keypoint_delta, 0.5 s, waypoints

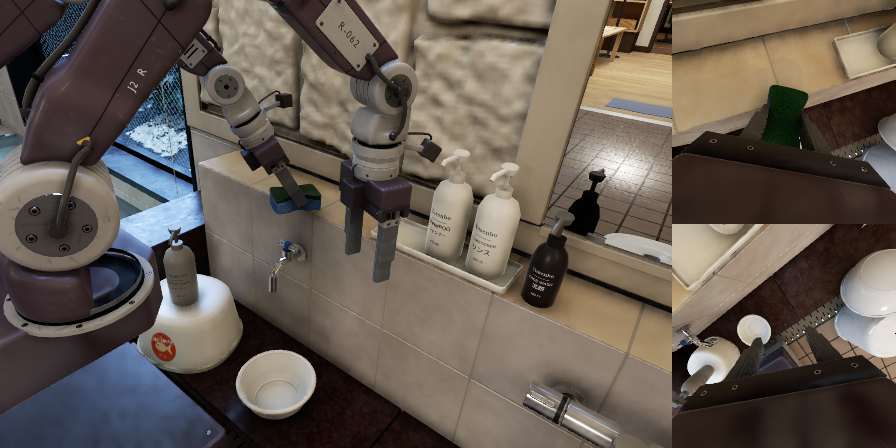R 64 389 573, 0 100 -1, 49 0 -87, 70. L -64 408 827, 45 87 18, 36 0 -93, 47. Camera 851, 2 50 87, 100 -4 0

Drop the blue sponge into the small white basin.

R500500500 L482566410490503481514503479
